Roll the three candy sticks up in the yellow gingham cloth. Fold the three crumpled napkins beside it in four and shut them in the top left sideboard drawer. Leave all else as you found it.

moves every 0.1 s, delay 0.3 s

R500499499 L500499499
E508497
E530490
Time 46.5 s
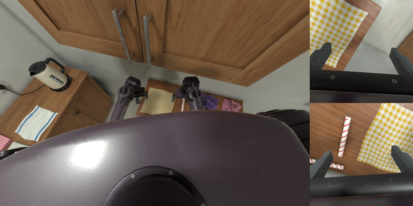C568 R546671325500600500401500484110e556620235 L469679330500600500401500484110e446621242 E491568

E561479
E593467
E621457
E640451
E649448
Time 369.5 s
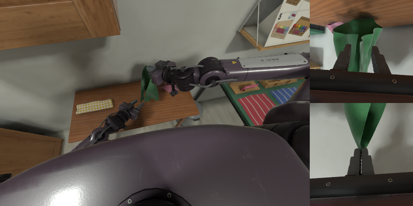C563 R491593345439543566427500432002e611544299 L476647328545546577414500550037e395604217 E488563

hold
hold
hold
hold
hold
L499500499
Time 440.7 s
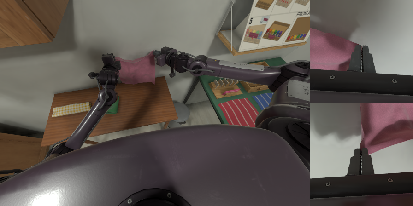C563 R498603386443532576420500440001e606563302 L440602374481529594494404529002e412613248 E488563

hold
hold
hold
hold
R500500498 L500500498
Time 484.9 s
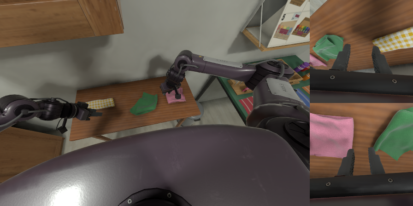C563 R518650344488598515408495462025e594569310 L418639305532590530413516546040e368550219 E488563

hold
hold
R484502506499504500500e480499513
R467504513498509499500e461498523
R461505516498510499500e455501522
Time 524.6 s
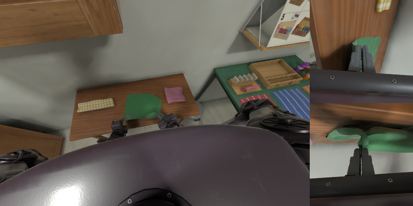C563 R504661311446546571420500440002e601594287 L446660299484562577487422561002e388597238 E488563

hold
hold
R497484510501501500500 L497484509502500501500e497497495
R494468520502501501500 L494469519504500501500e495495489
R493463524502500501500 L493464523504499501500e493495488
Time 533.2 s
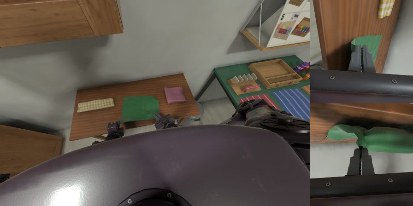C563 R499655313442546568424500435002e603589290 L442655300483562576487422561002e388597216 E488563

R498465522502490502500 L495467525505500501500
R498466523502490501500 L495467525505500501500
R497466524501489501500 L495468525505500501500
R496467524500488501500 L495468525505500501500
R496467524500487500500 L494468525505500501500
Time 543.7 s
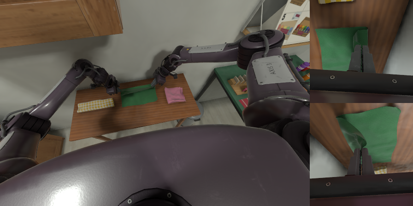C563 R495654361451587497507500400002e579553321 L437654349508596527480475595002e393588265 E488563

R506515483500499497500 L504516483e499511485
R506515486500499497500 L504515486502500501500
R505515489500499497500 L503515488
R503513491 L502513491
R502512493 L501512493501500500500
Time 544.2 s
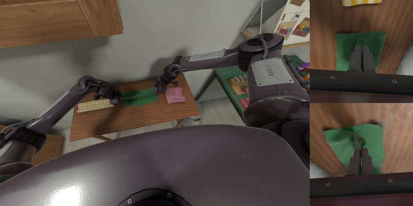C563 R498663351457590496509500400002e580556320 L440663339508595531480471594002e390592256 E488563

R502511495 L501511495
R502509496501500499500 L501509496
L500504498
R501501499
hold
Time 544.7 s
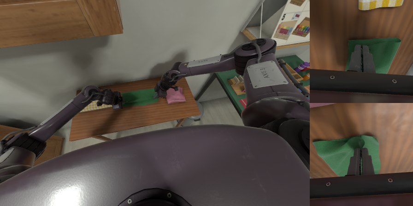C563 R499670348458591496510500401002e579559320 L441670336507594532480469593002e390594253 E488563

hold
hold
hold
R502500496
R503500494500500500510 L500499499500500500510
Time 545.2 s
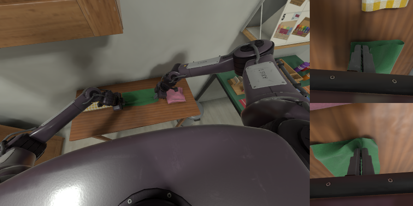C563 R499671347459591496510500401002e579559320 L441671335507594533480469593002e390594252 E488563

R503500496500500500505 L500499498497500500506
R502500498500500499508 L500499498493500499509
L500499500491500498500
R499498500500500500504 L501499500491501498511
L501499499491500498500
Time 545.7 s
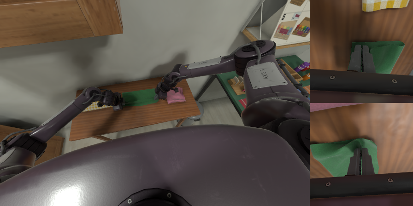C563 R500671346459591496510500401004e580559320 L441671335507595531480471594002e391594253 E488563

L501498498492500498500
R500499497 L501498498495500499500
R501499496 L501499497
R502500494 L501499495
R502500493 L501499493
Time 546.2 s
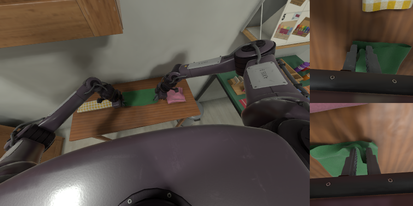C563 R500671346459591496510500401016e579559320 L441671335511598515479488597016e395594261 E488563

R502500491 L502500491
R502499490e501498500 L502500490
R503499489e503497499 L502500489
R503499489e503499499 L502499489
R503500492 L502500492
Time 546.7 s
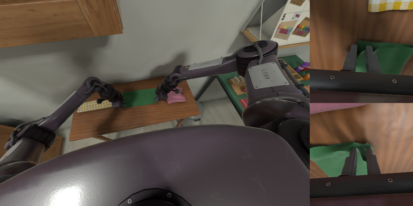C563 R501671343459591496510500400016e581559319 L442671332511598513479489597016e394594260 E488563

R501500497 L501500496
hold
hold
hold
R503486498 L501485498
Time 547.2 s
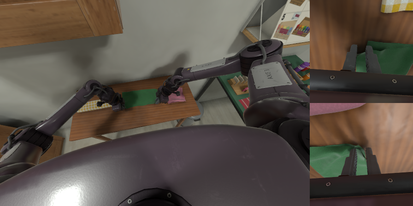C563 R502671339459591496510500400016e583558319 L442671329511598513479489597016e393595258 E488563

R507473498500501500503 L501473498500499500503e493486509
R511473500500505499500 L502474499500494499500e491482510
R516482501499510498504 L505482501501488499505e495486509
R520486502499513497500 L509486504501485498500e499490510
R523487503499514497503 L513487506501485498503e502491513
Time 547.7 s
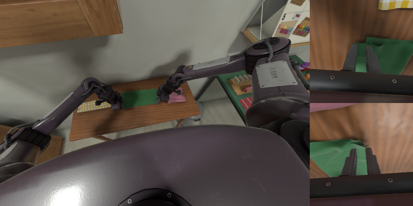C563 R503666339459591496509500400016e586555318 L443665328511598514479489597016e392592259 E488563

R526488503499514497500 L517488507501486498500e505492516
R528489504500513497500 L519489508502486499500e508493518
R529490504500513497500 L521490509502485499500e511494520
R530491504499514497505 L523491510501485498504e513493521
R530493504499514497500 L523493510501485498500e515493522
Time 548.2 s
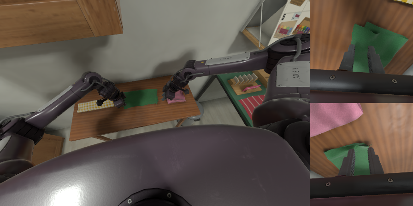C563 R516657341465593505483499401023e599549311 L449657332510598519452488587023e391585267 E488563

R528494504499513497500 L523495510502485498503e515493521
R525495504499513497500 L522496509502485498500e516493520
R522495504499513497503 L521497509501486498500e518492520
R518495503498513498500 L520498508501486499500e520492520
R516496503497513499500 L519499508500486499503e521492520
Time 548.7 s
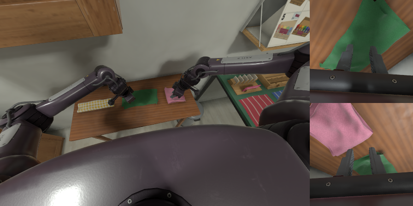C563 R532653344472595512458499409028e607547303 L461653338507597524429488569030e398581278 E488563

R516497503497514500500 L519500508500486499500e522491520
R515497502497514500500 L520501508500486499500e524491519
R514497501497513500500 L520501507500487499500e526490518
R513497501496513500503 L520501507500487500503e527492516
R513497502496513500500 L520502508500486500500e530498513
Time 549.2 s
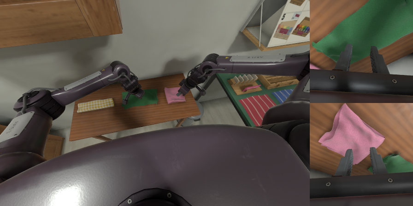C563 R542651346477596514436496423031e611547298 L473653343501597526412489547033e410576288 E488563

R513497502497513500500 L520503508500486499500e531502510
R512498502497513500500 L521505508500486499500e531503508
R511498501497513500500 L521505508500486499503
R510498501497513500500 L522506508500487499500
R509498501497513500500 L522507509500487499500
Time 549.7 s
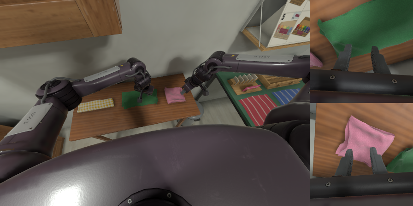C563 R549650348480597512419491442034e613547296 L484655348496597525403490522036e426575295 E488563

R508499501497513500500 L523508508500486499500
R507499500497513500503 L521508507500487499500
R503499500498508500500 L512505504501492500500
R500499499
R499499498500500500500
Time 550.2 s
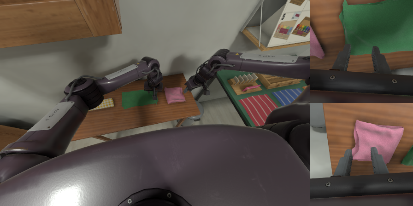C563 R554650349483598511408488462034e614547294 L495659353491597523400491498039e441577297 E488563

hold
R499499499
L500499499
hold
hold
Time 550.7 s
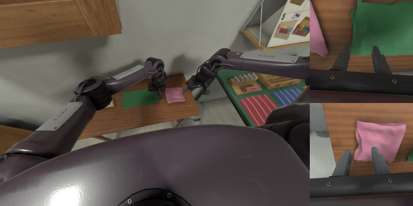C563 R555650349483598511406487469037e614547294 L499661354489597523401491491039e447577296 E488563

hold
hold
hold
R499498499
hold
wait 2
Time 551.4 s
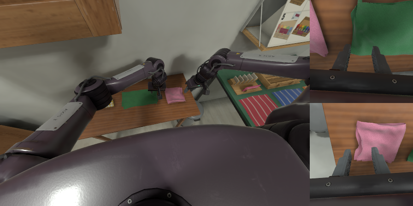C563 R555650349483598511406487469037e614547294 L499661354489597523401491491039e447577296 E488563

L490508508500501498500
L482516516500501497500
L481518516501500497500
L487516511501501497500
L492514505501501498500
L496511501
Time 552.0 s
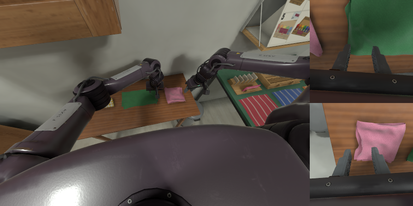C563 R555650349483598511406487469037e614547295 L494665359492597523401494492039e444578296 E488563

L498509499
L499507499
L499504499
hold
hold
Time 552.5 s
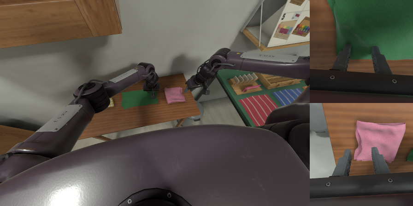C563 R555650349483598511406487469037e614547294 L491673362494597524400496493039e445581295 E488563

R499499499 L499500499
L499499500
L499499502
L499499503
L499499504
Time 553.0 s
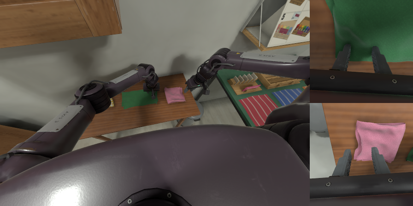C563 R555650349483598511406487469037e614547295 L491673362495597524400496493039e445581295 E488563

L499499505
L499499505
L499499504
L500499503
L499498501
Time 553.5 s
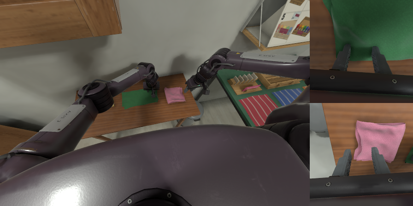C563 R555650349483598511406487469037e614547295 L491673365495597524400496493039e448580295 E488563

L499491499
L499484499
L498487499
hold
hold
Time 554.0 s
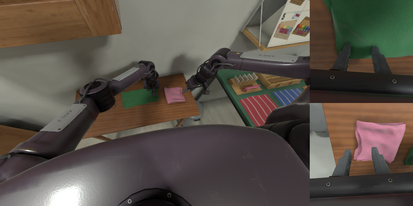C563 R555650349483598511406487469037e614547294 L491670367495597524400496493039e448578296 E488563

L500499498
hold
hold
hold
L500499497
hold
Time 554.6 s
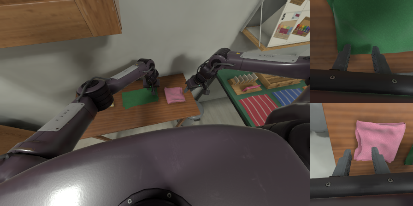C563 R555650349483598511406487469037e614547294 L491669367494597524400496493039e448578296 E488563

L499499498
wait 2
L508498488501499501500
L516497479501498502503e506501499
L517498479502498503500
L512499485502498504500
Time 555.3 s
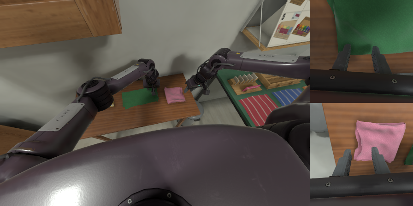C563 R555650349483598511406487469037e614547294 L493669365494597524400495492039e448578295 E488563

L507502489
L504506494
L502511497
L500513497
L500508498
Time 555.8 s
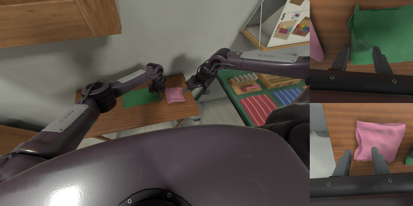C563 R555650349483598511406487469037e613547295 L499669358489596526401491489042e450579295 E488563

hold
hold
hold
hold
L499502498500500500495
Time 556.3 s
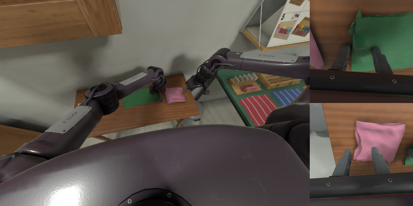C563 R555650349483598511406487469037e614547295 L500673358489596526401492489042e453581294 E488563

hold
hold
hold
hold
hold
L498501499500500501495
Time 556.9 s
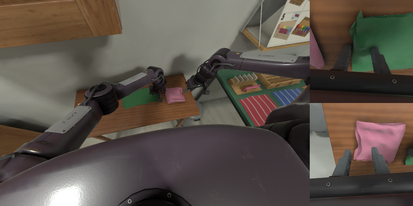C563 R555650349483598511406487469037e614547295 L500673358490596526401492489037e452581294 E488563

L497501498
L495501498500500501495
L494501498
L492501498500500500495
L491501498
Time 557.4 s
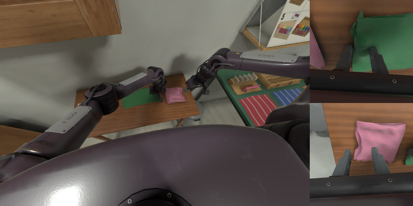C563 R555650349483598511406487469037e613547295 L500673358489596526401492490027e452581294 E488563

L492501499500500501495
L493501499
L493501499500500501495
L493501499
L494500499500499501496
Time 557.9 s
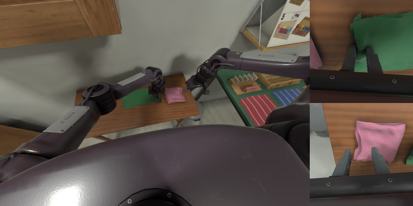C563 R555650349483598511406487469037e613547295 L498674358490596526401493490019e450582294 E488563

L494500499
L497500499500500501497
L496500498
L496501498500500500497
L495501498
